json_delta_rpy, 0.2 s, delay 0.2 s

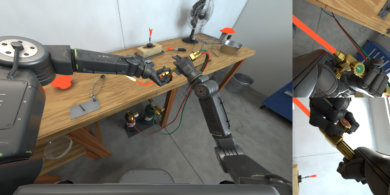R 609 -162 968, 97 8 -24, 12 70 71, 0, tips 20 54 91, 17 37 54, 4 33 53, -8 31 50, -17 30 47. L 519 -127 959, 2 -97 24, 7 25 97, 5, tips 15 -28 90, 15 -52 92, 5 -39 52, -8 -35 48, -18 -35 43. Base. Head 0 49. Camera 133 -1 1236, 66 0 -75, 0 -100 0

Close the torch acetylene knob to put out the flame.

{"left": {"position": {"x": 0.0, "y": -0.5, "z": -1.1}, "rotation": {"roll": 4.4, "pitch": 0.4, "yaw": -0.5}, "grip": 0.00, "thumb": {"thumb_x": -0.6, "thumb_y": 0.2, "thumb_z": -1.3}, "index": {"index_x": 0.4, "index_y": -1.2, "index_z": -0.1}}}
